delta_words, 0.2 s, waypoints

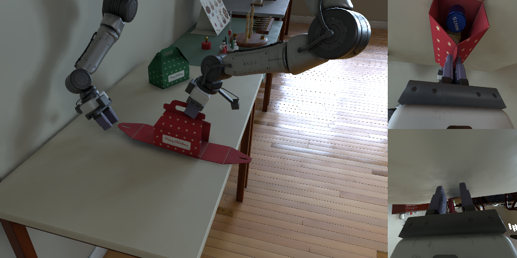R -296 617 1009, 54 81 -20, 35 0 94, 31. L -9 513 902, -43 89 16, -34 0 -94, 4. Base. Camera 1452, 0 54 84, 100 0 0

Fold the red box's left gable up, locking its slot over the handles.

R right 12 down 9 near 5 tipaway 0 close 17 L left 1 down 2 away 1 tipaway 0 close 4
